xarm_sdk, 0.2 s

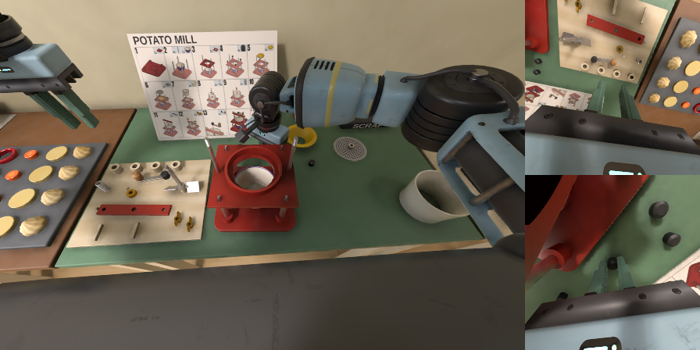R 559 -43 21, 1 -1 -100, 64 77 0, 18. L 496 334 225, 0 -1 -100, 0 100 -1, 26. Base. Head -4 56. Camera 193 -5 453, 55 -4 -83, -7 -100 0
right.set_servo_cartesian([559.3, -42.6, 20.8, -180.0, 0.4, 140.5])
right.set_gripper_position(138)
left.set_servo_cartesian([496.1, 334.0, 224.7, -179.6, -0.3, -179.9])
left.set_gripper_position(202)
base.move(0.0, 0.0, 0.0)
head.move(-3.8, 56.4)

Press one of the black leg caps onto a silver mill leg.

right.set_servo_cartesian([559.3, -42.6, 32.8, -180.0, 0.4, 140.5])
right.set_gripper_position(0)
head.move(-3.7, 56.3)
